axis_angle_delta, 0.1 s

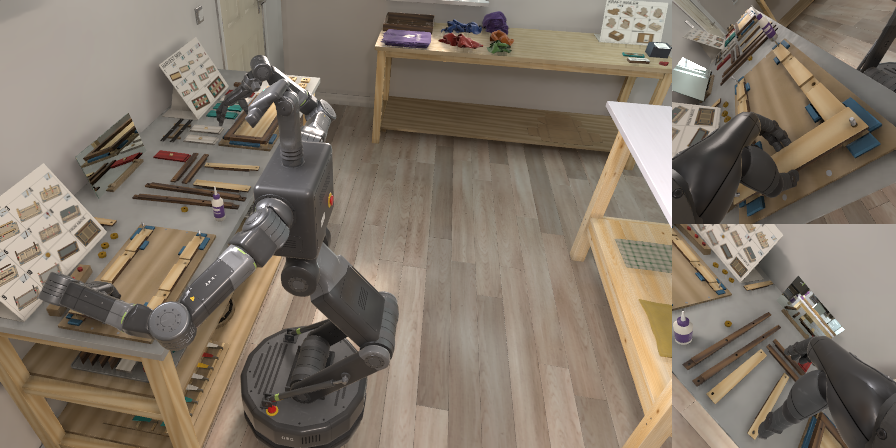R 329 -397 274, 0 0 -100, 95 30 0, 96, tips 15 -12 123, 21 106 124, 4 106 125, -13 107 122, -28 104 102. L 453 376 45, 0 1 -100, 0 100 1, 33, tips 15 -22 124, 24 -70 125, 6 -70 125, -9 -36 62, -21 -40 54. Base. Camera -346 1189 1119, 14 -77 -62, -98 -19 1

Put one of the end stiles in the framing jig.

right position: 0.0 0.0 0.0; rotation: 0.98 -0.19 0.00 0.1; thumb: 0.0 0.0 0.0; index: 0.0 0.0 0.0; middle: 0.0 0.0 0.0; ring: 0.0 0.0 0.0; little: 0.0 0.0 0.0
left position: 0.0 0.0 -0.7; rotation: -0.12 -0.99 -0.02 0.8; gripper: 1.8; thumb: 0.1 -1.7 -0.4; index: -0.1 0.9 -0.2; middle: 0.0 0.9 -0.3; ring: 0.0 0.0 0.0; little: 0.0 0.0 0.0
base: 0.0 0.0 0.0
